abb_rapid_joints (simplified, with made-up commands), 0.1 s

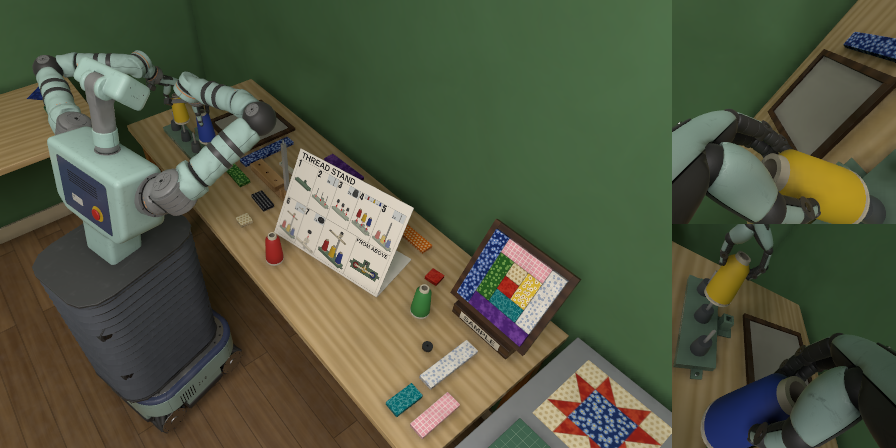R joints 124 51 -78 120 -120 80 -135, 429 28 272, 0 0 -100, 82 57 0, 39, tips 13 13 105, 20 64 106, 5 64 105. L joints 85 94 -64 122 98 -67 60, 513 278 197, 0 0 -100, -97 25 0, 39, tips 14 -14 105, 20 -65 105, 6 -65 105. Torso joints 175. Base. Camera -459 -1197 1287, 55 42 -72, 61 -80 1
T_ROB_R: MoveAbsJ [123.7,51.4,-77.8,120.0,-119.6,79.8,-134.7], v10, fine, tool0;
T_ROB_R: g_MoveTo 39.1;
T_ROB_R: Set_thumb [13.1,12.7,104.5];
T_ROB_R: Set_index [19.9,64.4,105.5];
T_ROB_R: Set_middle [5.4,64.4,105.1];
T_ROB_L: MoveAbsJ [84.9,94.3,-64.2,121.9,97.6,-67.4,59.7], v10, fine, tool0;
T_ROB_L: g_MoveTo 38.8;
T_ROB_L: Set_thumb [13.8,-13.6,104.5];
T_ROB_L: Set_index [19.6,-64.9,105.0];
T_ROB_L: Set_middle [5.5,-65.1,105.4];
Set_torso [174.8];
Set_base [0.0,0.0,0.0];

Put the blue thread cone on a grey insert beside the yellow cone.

T_ROB_R: g_MoveTo 24.3;
T_ROB_R: Set_thumb [14.6,29.7,101.5];
T_ROB_R: Set_index [18.9,55.3,104.2];
T_ROB_R: Set_middle [5.3,56.9,103.2];
T_ROB_L: MoveAbsJ [84.5,93.6,-64.7,122.3,96.1,-68.0,60.6], v30, fine, tool0;
T_ROB_L: g_MoveTo 23.8;
T_ROB_L: Set_thumb [14.3,-30.6,101.5];
T_ROB_L: Set_index [18.6,-56.7,103.6];
T_ROB_L: Set_middle [5.4,-57.3,103.3];
Set_base [0.0,-0.1,0.0];
